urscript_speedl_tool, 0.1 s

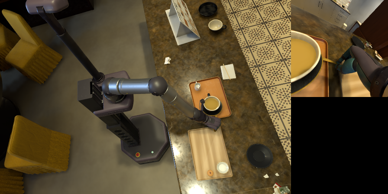R 154 1503 470, 14 99 4, 94 -12 -32, 0, tips 15 37 125, 17 51 125, 6 45 65, -10 42 58, -22 41 53. Base. Camera 1532, -19 89 42, 98 21 0

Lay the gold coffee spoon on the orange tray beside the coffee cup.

speedl(in_tool([-0.006, 0.008, -0.065, 0.00, 0.00, 0.00]), a=5)
rq_move(255)
set_thumb([0.000, 0.000, 0.000])
set_index([0.000, 0.000, 0.000])
set_middle([0.000, 0.000, 0.000])
set_ring([0.000, 0.000, 0.000])
set_little([0.000, 0.000, 0.000])
set_base([0.000, 0.000, 0.00])
